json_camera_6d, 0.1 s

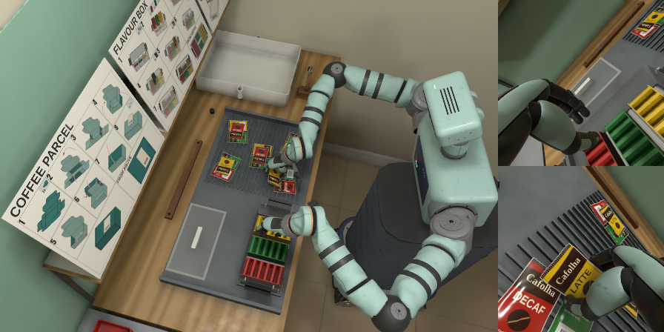R 104 35 1525, 15 56 82, -96 -13 26, 24, tips 13 26 103, 18 62 104, 3 63 104. L 67 201 1235, -3 52 85, 96 24 -12, 22, tips 13 -22 104, 18 -57 105, 3 -57 105. Base. Camera 1343, 2 -52 -85
{"right": {"position": [0.104, 0.035, 1.525], "rotation": [-0.254, 0.820, -0.513, -0.956, -0.133, 0.261], "gripper": 0.024, "thumb": [0.013, 0.026, 0.103], "index": [0.018, 0.062, 0.104], "middle": [0.003, 0.063, 0.104]}, "left": {"position": [0.067, 0.201, 1.235], "rotation": [0.262, -0.819, 0.511, 0.965, 0.237, -0.115], "gripper": 0.022, "thumb": [0.013, -0.022, 0.104], "index": [0.018, -0.057, 0.105], "middle": [0.003, -0.057, 0.105]}, "base": [0.000, 0.000, 0.000]}

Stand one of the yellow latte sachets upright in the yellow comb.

{"right": {"position": [0.102, 0.034, 1.524], "rotation": [-0.254, 0.819, -0.515, -0.952, -0.118, 0.283], "gripper": 0.023, "thumb": [0.013, 0.025, 0.103], "index": [0.018, 0.060, 0.105], "middle": [0.003, 0.061, 0.105]}, "left": {"position": [0.067, 0.201, 1.235], "rotation": [0.262, -0.819, 0.511, 0.965, 0.237, -0.115], "gripper": 0.022, "thumb": [0.013, -0.022, 0.104], "index": [0.018, -0.057, 0.105], "middle": [0.003, -0.057, 0.105]}, "base": [0.000, 0.000, 0.000]}
